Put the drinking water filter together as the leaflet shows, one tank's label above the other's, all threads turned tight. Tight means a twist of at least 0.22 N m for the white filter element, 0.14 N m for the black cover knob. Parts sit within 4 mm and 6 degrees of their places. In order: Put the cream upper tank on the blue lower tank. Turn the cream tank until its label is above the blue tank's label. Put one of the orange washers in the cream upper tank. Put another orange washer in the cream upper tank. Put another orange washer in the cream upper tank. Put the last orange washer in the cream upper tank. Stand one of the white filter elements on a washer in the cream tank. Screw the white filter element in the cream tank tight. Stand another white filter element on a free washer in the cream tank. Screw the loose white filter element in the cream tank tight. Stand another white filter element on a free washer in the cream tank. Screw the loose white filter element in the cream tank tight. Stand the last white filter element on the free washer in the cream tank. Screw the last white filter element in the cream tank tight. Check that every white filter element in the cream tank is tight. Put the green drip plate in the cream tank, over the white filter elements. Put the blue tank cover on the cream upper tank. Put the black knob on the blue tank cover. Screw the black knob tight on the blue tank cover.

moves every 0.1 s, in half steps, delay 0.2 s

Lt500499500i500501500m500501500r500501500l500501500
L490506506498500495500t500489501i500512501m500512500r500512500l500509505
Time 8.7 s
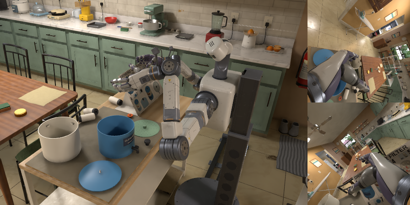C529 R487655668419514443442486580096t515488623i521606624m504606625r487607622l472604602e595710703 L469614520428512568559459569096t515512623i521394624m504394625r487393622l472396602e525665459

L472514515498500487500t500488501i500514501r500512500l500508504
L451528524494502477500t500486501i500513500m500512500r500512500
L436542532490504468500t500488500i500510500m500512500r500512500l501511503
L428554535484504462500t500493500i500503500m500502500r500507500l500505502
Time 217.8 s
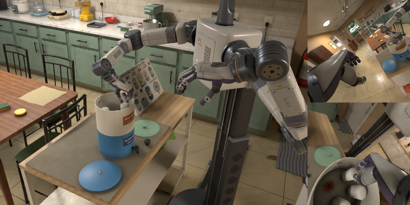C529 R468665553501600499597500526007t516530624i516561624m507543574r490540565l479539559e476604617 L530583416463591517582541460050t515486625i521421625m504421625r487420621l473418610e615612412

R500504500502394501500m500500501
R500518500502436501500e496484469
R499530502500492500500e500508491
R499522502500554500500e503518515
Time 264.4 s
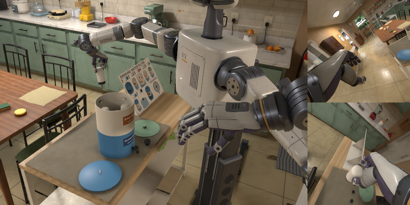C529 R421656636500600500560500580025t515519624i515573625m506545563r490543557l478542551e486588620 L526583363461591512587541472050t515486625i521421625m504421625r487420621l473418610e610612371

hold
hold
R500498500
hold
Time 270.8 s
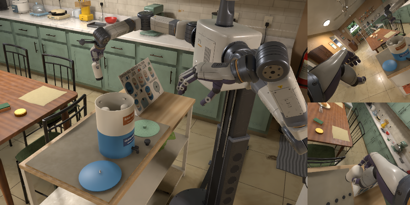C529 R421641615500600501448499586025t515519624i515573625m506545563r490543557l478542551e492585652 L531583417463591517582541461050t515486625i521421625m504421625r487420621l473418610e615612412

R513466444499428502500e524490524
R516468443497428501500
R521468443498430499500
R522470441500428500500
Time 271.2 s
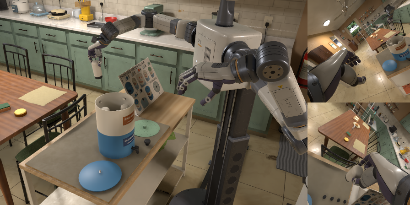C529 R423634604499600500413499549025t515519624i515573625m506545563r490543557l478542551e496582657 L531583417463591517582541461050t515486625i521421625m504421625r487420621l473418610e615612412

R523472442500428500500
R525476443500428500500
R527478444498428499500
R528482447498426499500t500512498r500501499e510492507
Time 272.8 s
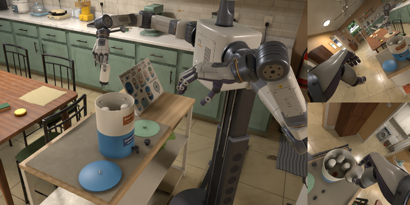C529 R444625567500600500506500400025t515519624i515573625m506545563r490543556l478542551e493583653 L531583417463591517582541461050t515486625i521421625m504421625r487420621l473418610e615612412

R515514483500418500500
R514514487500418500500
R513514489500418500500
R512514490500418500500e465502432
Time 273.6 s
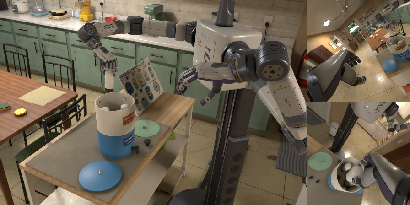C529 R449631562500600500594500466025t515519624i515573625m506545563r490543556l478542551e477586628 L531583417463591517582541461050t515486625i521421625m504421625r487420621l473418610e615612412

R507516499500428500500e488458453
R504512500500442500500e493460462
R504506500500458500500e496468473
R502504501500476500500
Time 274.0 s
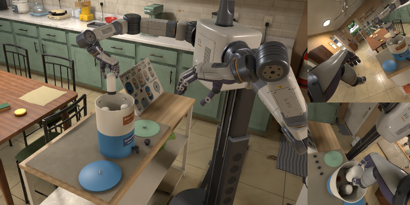C529 R451635561500600500597500522025t515519624i515573625m506545563r490543556l478542551e474580616 L531583416463591517582541461050t515486625i521421625m504421625r487420621l473418610e615612412

hold
hold
R500498500
hold
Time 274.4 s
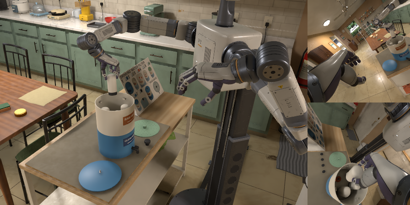C529 R451636561500600500594500533025t515519624i515573625m506545563r490543556l478542551e474578614 L531583416463591517582541461050t515486625i521421625m504421625r487420621l473418610e615612412

R501512498504500502500e499494493
R502536496507500504500e498492486
R502556496509500505500e494502477
R502566496512500504500e493518474
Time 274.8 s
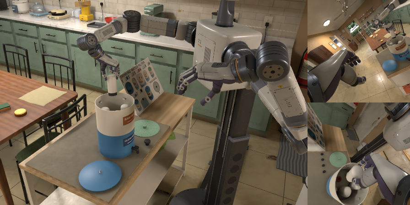C529 R451637561500600502595500533025t515519624i515573625m506545563r490543556l478542551e474578614 L531583417463591517582541461050t515486625i521421625m504421625r487420621l473418610e615612412

R502572496513500505500e493530474
R502574496513500505500e493532469
R502574496512500506500e495530470
R504572497512500506500
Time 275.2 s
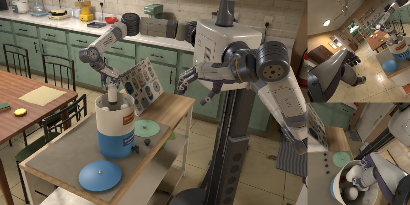C529 R451651561497599510595500533025t515519624i515573625m506545563r490543556l478542551e472581609 L531583416463591517582541461050t515486625i521421625m504421625r487420621l473418610e615612412

R505568496513500505500
R502560496512500504500
R501542498507500504500
R500520500
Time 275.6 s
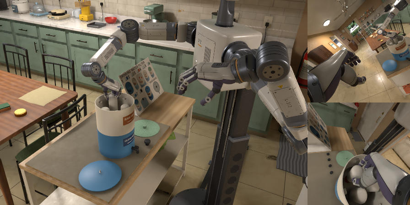C529 R452666560494598519595500533025t515519624i515573625m506545563r490543556l478542551e472588602 L531583417463591517582541461050t515486625i521421625m504421625r487420621l473418610e615612412

hold
hold
Rt502512498
hold
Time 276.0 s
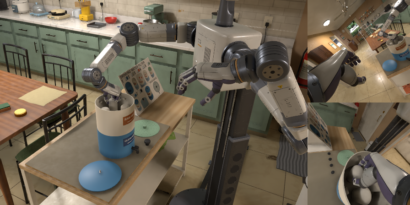C529 R452670560492597521595500533025t515519624i515573625m506545563r490543556l478542551e472591600 L531583417463591517582541461050t515486625i521421625m504421625r487420621l473418610e615612412

R502500501
R502502501
R502506501
R502510501
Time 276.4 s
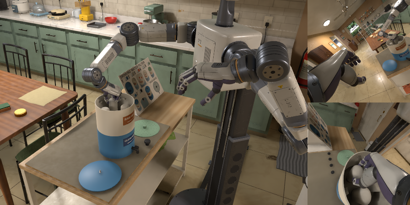C529 R452670560492597521595500533025t515519624i515573625m506545563r490543556l478542551e472591600 L531583416463591517582541461050t515486625i521421625m504421625r487420621l473418610e615612412

R500512500
R498510499
R499506497
hold
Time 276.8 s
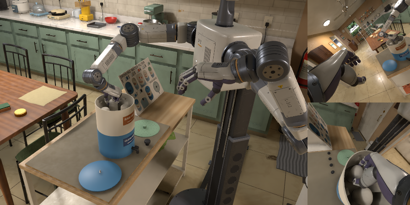C529 R452672561492597521595500532025t515519624i515573625m506545563r490543556l478542551e472592600 L531583417463591517582541461050t515486625i521421625m504421625r487420621l473418610e615612412

hold
R502502501t501509499i501492499
Rt500503500i500497500
Rt500499500i500501500
R500502500t500497500i500503500
Rt500496500i500505500
Rt500494500i500507500m500499505r500498503l500499501
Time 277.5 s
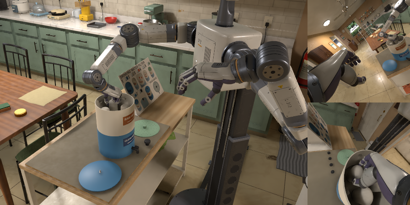C529 R452673560492597521595500533027t516517625i515574626m506545563r490543556l478542551e472593599 L531583416463591517582541461050t515486625i521421625m504421625r487420621l473418610e615612412

Rt500496500m500498507r500499503l501498505
Rt500498500i500503500m500498508r500498506l500499504
R500498500m500500506r500499503l500499503
R499488502493500496500m500501504l500500502e501486512
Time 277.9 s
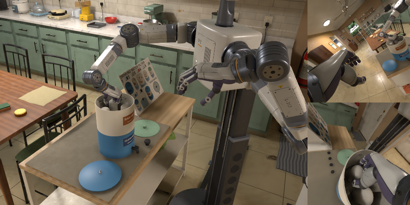C529 R452673560492597521595500533035t516512625i515581626m506543567r490542558l478540553e472593599 L531583417463591517582541461050t515486625i521421625m504421625r487420621l473418610e615612412

R498478504485500494500m500501503r500500502
R496472507479500493500l501500502
R498472508479500493500r500500502
R497472505480500492500r500500502l500500502
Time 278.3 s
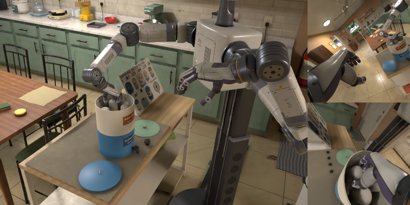C529 R452670560495599515595500533036t516511625i515582626m506543574r490541562l478540557e472591604 L531583416463591517582541461050t515486625i521421625m504421625r487420621l473418610e615612413

R498476504481492493500t500505500i500494500r500499503l500500502
R499484502489454494500t500511500i500488500
R500494500496418498500t500511500i500488500e498482478
R501498498501432498500t499511500i500494500
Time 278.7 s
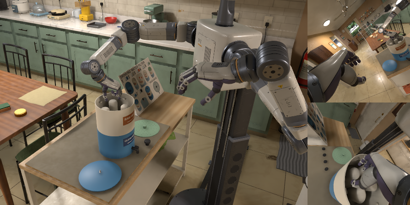C529 R451666561499600502594500534035t516512625i515580626m506543574r490541565l478539559e472589609 L531583417463591517582541461050t515486625i521421625m504421625r487420621l473418610e615612413

R501500498503470499500t499503500i499494500
Rt500504500i500496500
R499500502500500500500t500504499i500494499
R499500502t501516496i502486496m500500498r500501498l501500498
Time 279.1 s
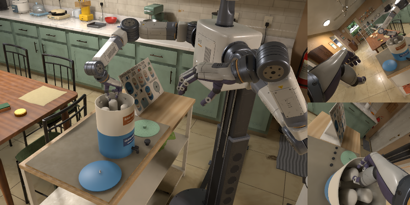C529 R452665561500600500573500568017t515525625i515569626m506543574r490540566l478539560e472587605 L531583416463591517582541461050t515486625i521421625m504421625r487420621l473418610e615612412

Rt500502500i499500500m500501500r500501500l501500500
Ri500504501m500500501r500500501
Ri499507502m500500501
hold
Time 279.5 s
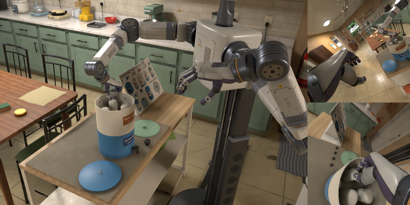C529 R451665561500600500573500568005t515533623i516561624m506544574r490541565l479539559e472587605 L531583417463591517582541461050t515486625i521421625m504421625r487420621l473418610e615612412

R500504500
R499516502
R500528500500508500500
R500524500500546500500
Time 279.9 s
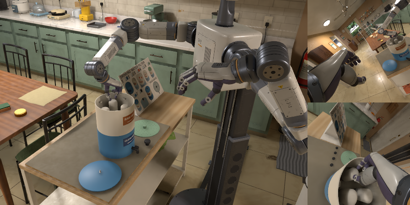C529 R451665561500600500573500568011t515528625i515565626m506544574r490540567l479539560e472588605 L531583417463591517582541461050t515486625i521421625m504421625r487420621l473418610e615612412

R500512500500588500500t500499500e506516532
R499512502500614500500e509514552
R498512504500620500500e513516570
R497512505498622499500e520516587
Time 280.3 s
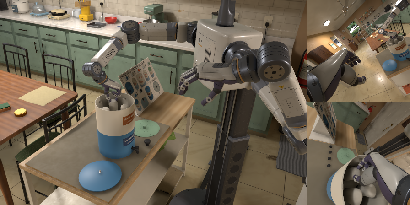C529 R452667561499600500590500544012t514528624i515566626m506544574r490540567l479539560e472590608 L532583416463591517582541461050t515486625i521421625m504421625r487420621l473418610e615612413

R500510504499622497500i500499499e527508595
R500510504499620497500t503500500i500498499e534502599
R500510504501620498500e542494601
R500510504500622500500e548488599
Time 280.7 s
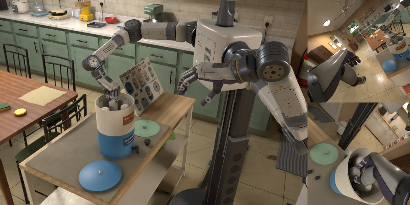C529 R451668561499600500593501462013t513527624i515567626m506544574r490540567l479539560e476592623 L531583416463591517582541461050t515486625i521421625m504421625r487420621l473418610e615612412

R500508504498618499500t503507499i501493498m500500499r500500498l500500499e549478588
R502508505498604499500m500500497r500500497l500500498
R502508505498588499500
R503508504498578499500m500500497r500501498l500500498
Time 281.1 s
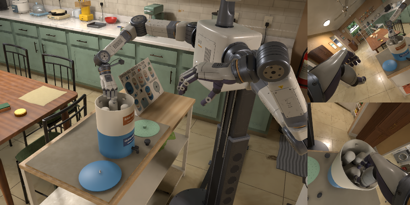C529 R451668561499600501535501406013t513528624i515567625m506544574r490540566l479539559e484589642 L531583416463591517582541461050t515486625i521421625m504421625r487420621l473418610e615612412

R504508502498566499500t503505499e509456509
R504508502500554500500r500500499e500454496
R504508502501548498500e501468498
R504508502499546497500e505498507
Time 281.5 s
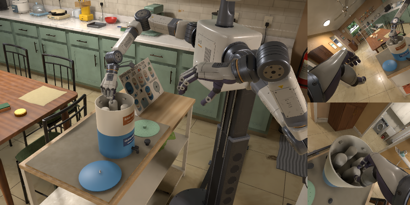C529 R451668561500600500476500403011t513529624i515567625m506544570r490541563l479540557e489579648 L531583417463591517582541461050t515486625i521421625m504421625r487420621l473418610e615612412

R504508502499546497500i501492499e510528516
R504508500500556500500e514560525
R504508502500570500500e513572518 Le500502500
R504508502500580500500
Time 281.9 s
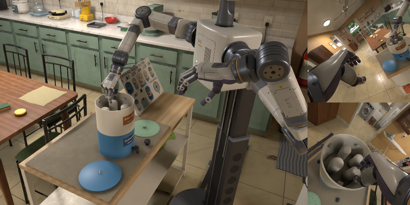C529 R451668561500600500450500413012t512529623i515567625m506544570r490540563l479540557e490580649 L531583416463591517582541461050t515486625i521421625m504421625r487420621l473418610e615612412

R502508501500594500500
R500508500500610500500t504504500r500500499
R500508500500618500500m500500499l500500499e453536426
R502508501500620500500e448530410
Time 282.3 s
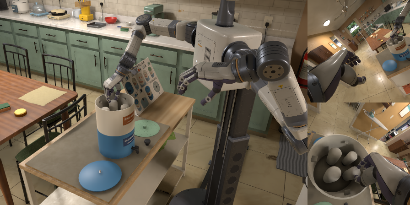C529 R451668561500600500413500451011t512529623i515567626m506544570r490540563l479540557e490591650 L531583417463591517582541461050t515486625i521421625m504421625r487420621l473418610e615612412

R500508500502620501500e451534400
R501508498503622499500i500493498m500500499r499501499e458538399
R501506498501620498500t503506499l500501499e469542403
R501508498501622498500m500500498r500501498e473520409
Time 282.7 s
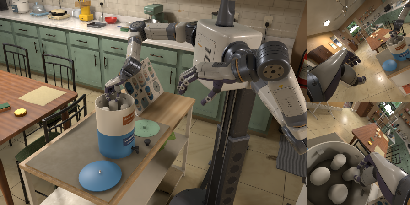C529 R451668561500600499405500532012t513528624i516566625m506544569r490540562l479540556e481598634 L531583417463591517582541461050t515486625i521421625m504421625r487420621l473418610e615612412

R500508500503622499500m500500498l500501498e473482414
R500506500503620499500m500500498r500501498e475458422
R500506500503588499500e485464447
R500506500503544499500
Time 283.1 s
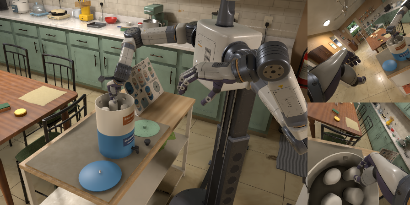C529 R451668561500600499469501595012t513528624i515566625m507544567r490541560l478541554e474598613 L531583417463591517582541461050t515486625i521421625m504421625r487420621l473418610e615612412

R499506502500512500500
Rt503505499
Rm500500501
R500502500t502504499i501496499
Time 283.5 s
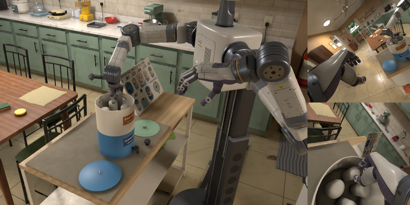C529 R452668561500600500498500600011t513529624i515566625m507544566r490542559l478541554e473596610 L531583416463591517582541461050t515486625i521421625m504421625r487420621l473418610e615612412

R498490499t500501500i500499500m500501500e497478496
R498480499500486500500t500499500i500502500m500500499e496450495
R497482501500444500500e495434504
R501492503500404500500t501500500i500499500m500499508r500498507l501498506e503442524
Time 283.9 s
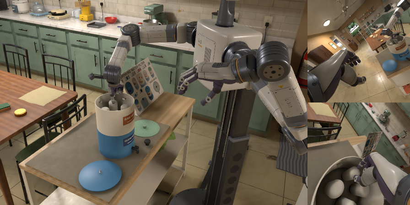C529 R452668561500600500498500600011t514529624i515566625m507544567r490542559l478541554e473594610 L531583416463591517582541461050t515486625i521421625m504421625r487420621l473418610e615612412

R503498504502386501500t502507499i501493499m500500507r500498506l501498505e509458543
R502500501500382500500t501501500i500499500m499500506r500499506l501499505
R500500500500382500500t501498501r500500502e522472575
R497500501500382500500m500500501l500500501
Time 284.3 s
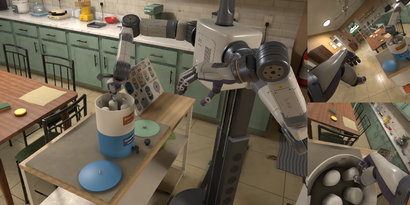C529 R451665561500600500445500584009t514530624i515565625m507543572r490540564l479539558e473583614 L531583416463591517582541461050t515486625i521421625m504421625r487420621l473418610e615612413

R500500500500380500500e541496603
R502500501498380499500e554520616
R501500503498384499500
R498500504499388502500
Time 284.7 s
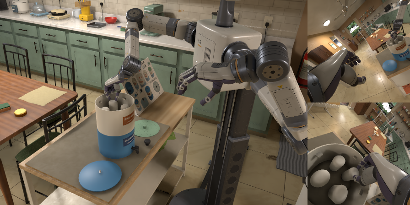C529 R451666561500600500401500515012t515528625i515566625m506543574r490540566l479539560e479579631 L531583416463591517582541461050t515486625i521421625m504421625r487420621l473418610e615612412

R497500501499398502500
R498500499498412499500e518460518
R498500499498426499500
R496498498498444499500
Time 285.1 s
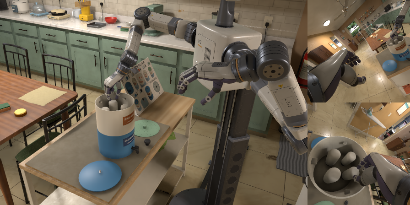C529 R452666561500600501420500440012t515528625i515566625m507543574r490540566l479539560e489579648 L531583417463591517582541461050t515486625i521421625m504421625r487420621l473418610e615612412

R496498498498460499500e488450467
R497498501500466500500e491468477
R497500501499468502500
R497502501500468500500
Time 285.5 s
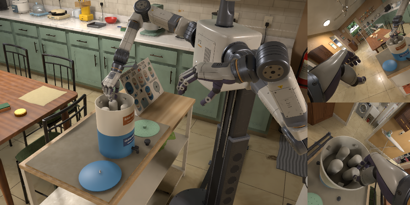C529 R452665561501600500453500412012t515528625i515566625m507544574r490540566l479539560e487567643 L531583416463591517582541461050t515486625i521421625m504421625r487420621l473418610e615612412

R500502500500468500500
R502500501500464500500e509566530
R502500501500448500500e505580521
R500500500500430500500e497584505 Le500502500
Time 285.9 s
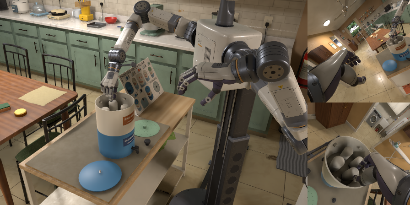C529 R451666561500600500471500404012t515528625i515566625m507544574r490540566l479539560e488573645 L531583417463591517582541461050t515486625i521421625m504421625r487420621l473418610e615612412

R500500500500414500500
R498500499500400500500
R499500497498388499500
R499500497498380499500
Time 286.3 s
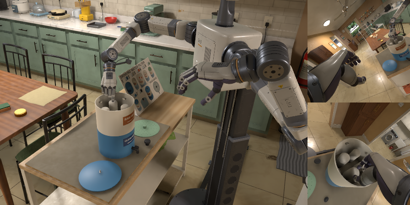C529 R452666561500600501517501401012t515528625i515566625m507544574r490540566l479539560e487588646 L531583417463591517582541461050t515486625i521421625m504421625r487420621l473418610e615612412

R501500498500378500500e452510398
R500500500502380501500
R500500500502380501500e464490396
R500500500502380501500
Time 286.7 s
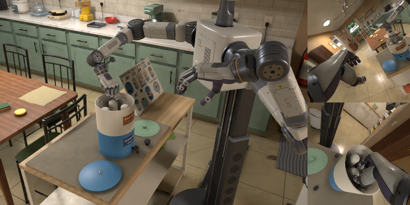C529 R452666561500600499588499452012t515528625i515566625m507544574r490540566l479539560e477593625 L531583417463591517582541461050t515486625i521421625m504421625r487420621l473418610e615612412

R497498501503380504500e479478415
R499500502503380504500
R497502501504390502500
R499518502502432501500e497494471
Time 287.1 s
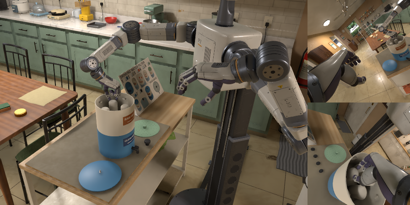C529 R452666561501600499597500523012t515528625i515566625m507544574r490540566l479539560e473591612 L531583416463591517582541461050t515486625i521421625m504421625r487420621l473418610e615612412

R499528502502484501500
R496522503502546501500
R498514504502592501500e507522535
R498512504500614500500i500499500e511520557
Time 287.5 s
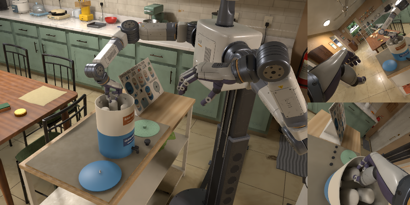C529 R452668561500600500575500567012t515528624i515566625m507544574r490540566l479539560e472590605 L531583416463591517582541461050t515486625i521421625m504421625r487420621l473418610e615612412

R497512505500620500500e517522576
R497512505501622498500e523520586
R499510506501622498500t503502500e531512597
R500510504501624498500t504507499i501493499m500500499r500500499l500500499e539502604
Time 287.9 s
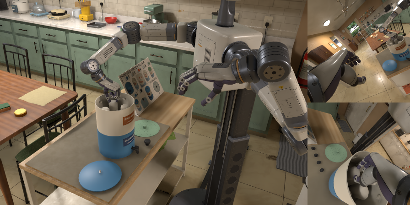C529 R451668560499600500600501492012t513528624i515567625m507544574r490540566l479539560e475594619 L531583416463591517582541461050t515486625i521421625m504421625r487420621l473418610e615612412

R500510504501622498500t504508499m500500497r500500497l501500498e544498602
R502510505499622497500l501500497e551492601
R502510505498618499500m500500497r500500497e550484589
R503510504498602499500m500500497r500500497l500500498e540474566
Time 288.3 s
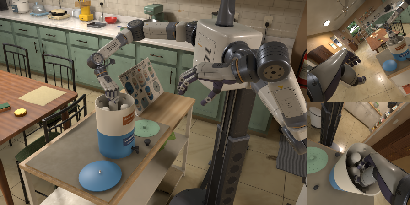C529 R451668561499600501569501427012t512528624i515566625m507544573r490540565l479539559e480594634 L531583416463591517582541461050t515486625i521421625m504421625r487420621l473418610e615612413

R503512504500588500500t504506499m500500497l500501498
R503512504501578498500t504504499i500496498m500500497r500501498l500501498
R504510502499568497500t504502500i500497499
R504510502498560499500t504501500m499500500
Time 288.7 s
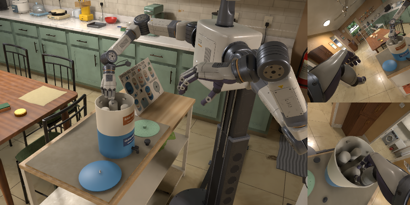C529 R451668561499600501497501400011t512529624i515567626m507544568r490540561l479539555e489587649 L531583417463591517582541461050t515486625i521421625m504421625r487420621l473418610e615612412

R504510500498556499500t504505499i501493499m500500501e505486507
R506510501498554499500t504506499i501492499
R504510500499558497500r500500501l500500501
R504510500499566497500
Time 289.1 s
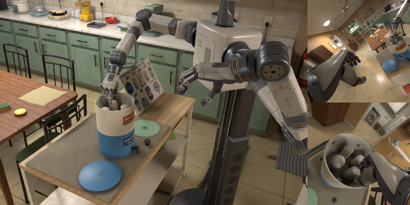C529 R451669561499600501461500408012t513529624i515567625m506544568r490541560l479540555e490583650 L531583417463591517582541461050t515486625i521421625m504421625r487420621l473418610e615612412

R504510500500570500500i501493498
R503510499500578500500
R503510499500594500500r500501499l500500499e474532464
R503508499498610499500m500500499e460532439
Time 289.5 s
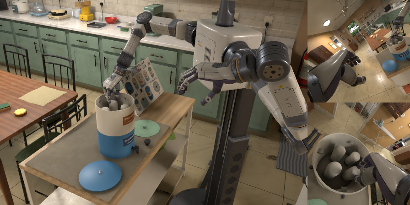C529 R451669561500600501422500438011t513529624i515567625m507544568r490541561l478540555e491590650 L531583417463591517582541461050t515486625i521421625m504421625r487420621l473418610e615612412

R501508498498620499500e451534420
R502508496500622500500t503505499m499500500e450538406
R499508497502622501500e453538399
R499508497502622501500m500500501r500499501l501500501e463540402
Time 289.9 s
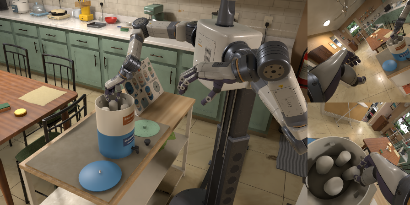C529 R451669561501600499400501508011t513529624i515567625m507544567r490542560l478540555e482597637 L531583417463591517582541461050t515486625i521421625m504421625r487420621l473418610e615612412

R499508497500622500500e474542407
R499508497500620500500m500500501e476514416
R498508499502620501500t504506499e475480417
R498508499502610501500e478458430
